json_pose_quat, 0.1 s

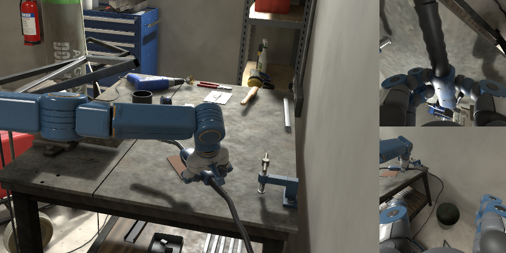R 422 -157 292, 77 47 -42, 52 -85 -1, 115, tips 0 -72 116, 15 70 117, -15 70 117. L 654 388 84, -4 50 -86, -81 -53 -27, 30, tips 0 28 107, 15 -25 110, -16 -24 109. Camera 785 -528 624, -18 90 -40, 97 22 5
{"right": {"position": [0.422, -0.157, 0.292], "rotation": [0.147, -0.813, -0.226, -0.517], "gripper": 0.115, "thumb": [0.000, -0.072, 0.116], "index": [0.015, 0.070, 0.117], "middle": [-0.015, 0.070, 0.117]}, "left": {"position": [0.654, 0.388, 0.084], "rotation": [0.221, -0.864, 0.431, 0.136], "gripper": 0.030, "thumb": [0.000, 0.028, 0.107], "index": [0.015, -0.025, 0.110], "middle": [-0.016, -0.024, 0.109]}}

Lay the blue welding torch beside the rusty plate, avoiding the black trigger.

{"left": {"position": [0.668, 0.401, 0.082], "rotation": [0.230, -0.826, 0.501, 0.114], "gripper": 0.015, "thumb": [0.000, 0.016, 0.100], "index": [0.015, -0.014, 0.103], "middle": [-0.015, -0.012, 0.102]}}
